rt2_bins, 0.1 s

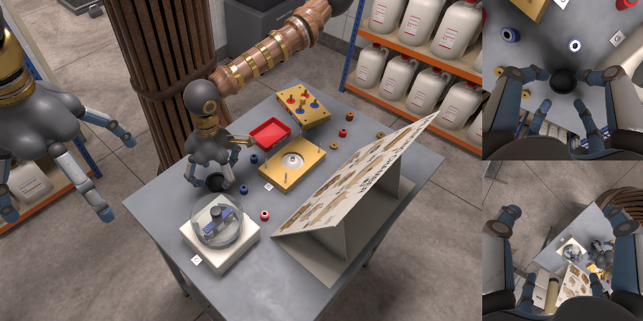R 412 -627 373, 0 0 -100, 10 99 0, 195, tips 0 -110 179, 109 0 179, 0 109 179, -109 0 179. L 411 -319 52, 0 0 -100, 98 -21 0, 78, tips 0 49 179, 49 0 179, 0 -49 179, -49 0 179. Base. Camera 868 -687 816, -43 46 -78, 76 65 -5

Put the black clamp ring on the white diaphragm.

0 128 128 128 128 128 128 0 128 128 128 128 128 128 128 128 128 128 128 128 128 128 127 128 128 128 153 128 128 128 128 128 128 128 128 128 128 128 128 128 128 128
